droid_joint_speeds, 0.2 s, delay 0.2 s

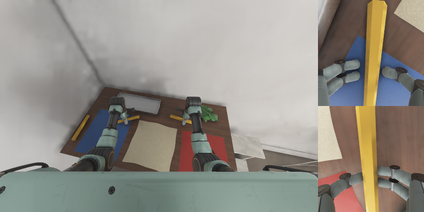R joints 13 -7 87 -4 -98 21, 503 -180 838, 1 4 -100, 94 -35 0, 20, tips 0 -21 129, 12 17 130, -12 17 130. L joints 17 2 75 1 -91 17, 524 256 802, 0 0 -100, -96 -30 0, 38, tips 0 28 130, 12 -27 130, -12 -27 130. Torso joints 807. Base. Head 0 55. Camera 144 8 1558, 56 0 -83, 0 -100 1

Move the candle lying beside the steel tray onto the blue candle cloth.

[0.00, 0.00, 0.00, 0.00, 0.00, 0.00, 0.95, 0.000, 0.000, 0.000, 0.000, 0.000, 0.000, 0.000, 0.000, 0.000, 0.01, 0.00, -0.01, 0.00, 0.00, 0.00, 0.70, 0.000, 0.000, 0.000, 0.000, 0.000, 0.000, 0.000, 0.000, 0.000, 0.000, 0.000, 0.000, 0.00, 0.00, 0.00]
